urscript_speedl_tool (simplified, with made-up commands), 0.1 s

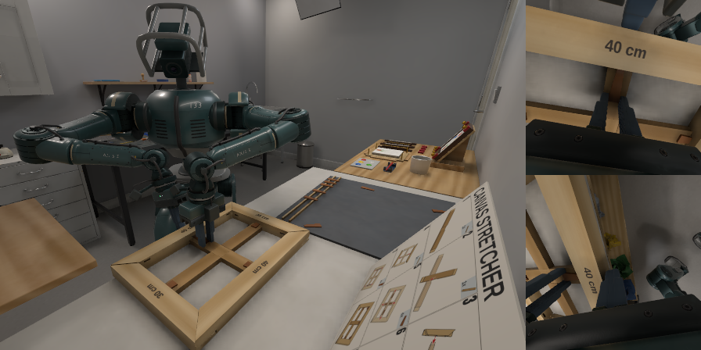R -241 399 624, 29 93 -21, -75 36 56, 0. L -153 396 558, 0 100 0, 62 0 78, 18. Base. Camera 422, 0 35 94, 100 0 0

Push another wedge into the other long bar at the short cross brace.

right: speedl(in_tool([-0.002, -0.007, -0.001, 0.00, 0.00, 0.00]), a=5)
right: rq_move(255)
left: speedl(in_tool([0.020, -0.003, -0.001, 0.00, 0.00, 0.00]), a=5)
left: rq_move(255)
set_base([0.000, 0.000, 0.00])
